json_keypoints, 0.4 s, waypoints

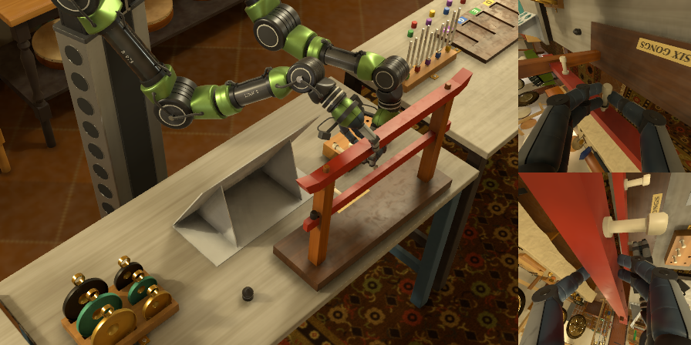R 704 3 366, 46 28 -84, -86 39 -34, 33, tips 0 -25 145, 12 25 146, -12 25 146. L 685 93 223, 7 -72 -69, 15 69 -71, 5, tips 0 12 144, 12 -11 146, -12 -9 146. Base. Camera 1161 -1202 1587, -37 58 -72, 84 54 1
{"right": {"points": [649.3, -31.4, 467.5, 727.2, -7.7, 375.4, 681.6, 13.0, 357.5], "thumb": [0.0, -25.0, 144.7], "index": [11.5, 25.3, 146.2], "middle": [-11.5, 25.3, 146.2]}, "left": {"points": [676.2, 179.2, 305.4, 686.5, 101.3, 213.8, 682.8, 84.1, 231.4], "thumb": [0.0, 12.3, 144.3], "index": [11.5, -10.6, 146.4], "middle": [-11.5, -8.7, 145.9]}, "base": [0.0, 0.0, 0.000]}

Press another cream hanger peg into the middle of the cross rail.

{"right": {"points": [649.3, -31.4, 467.4, 721.0, -5.0, 372.9, 688.2, 9.9, 359.9], "thumb": [0.0, -15.7, 142.0], "index": [11.5, 17.1, 144.4], "middle": [-11.5, 17.0, 144.3]}, "left": {"points": [681.5, 177.1, 306.0, 691.6, 97.7, 216.0, 688.7, 83.8, 230.1], "thumb": [0.0, 3.8, 140.9], "index": [11.5, -0.6, 142.4], "middle": [-11.5, -2.2, 143.1]}, "base": [0.1, 0.1, 0.000]}
